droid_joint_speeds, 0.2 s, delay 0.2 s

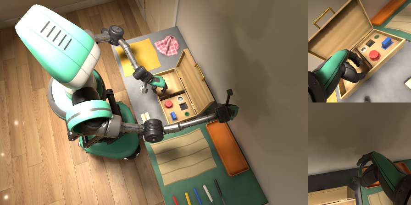R joints 66 21 -4 55 32 -81 34, 708 -312 225, 8 57 -82, 87 -44 -22, 38, tips 15 20 124, 24 73 125, 7 74 125, -10 40 66, -22 39 60. L joints 65 26 -79 116 29 -81 73, 428 -59 104, -1 -9 -100, -97 25 -2, 24, tips 15 -27 124, 23 -66 125, 6 -66 126, -10 -40 66, -22 -39 59. Torso joints 257. Base. Camera 210 -546 1230, 13 35 -93, 94 -34 0

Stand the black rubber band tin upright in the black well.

[0.00, 0.00, 0.00, 0.00, 0.00, 0.00, 0.00, 0.60, 0.000, 0.000, 0.000, 0.000, 0.000, 0.000, 0.000, 0.000, 0.000, 0.000, 0.000, 0.000, 0.000, 0.000, 0.000, -0.15, -0.07, -0.04, -0.02, -0.24, -0.21, 0.40, 0.76, 0.000, 0.000, 0.000, 0.000, 0.000, 0.000, 0.000, 0.000, 0.000, 0.000, 0.000, 0.000, 0.000, 0.000, 0.000, 0.000, 0.000, 0.000, 0.00]
